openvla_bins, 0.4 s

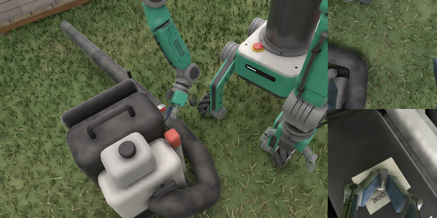R 13 57 1064, -36 93 0, 29 12 -95, 11. L 329 118 738, 15 58 80, 70 51 -50, 116. Base. Camera 1114, -15 -58 -80

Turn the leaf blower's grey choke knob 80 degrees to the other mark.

129 126 128 127 129 129 113 128 128 128 128 128 128 255 128 128 128
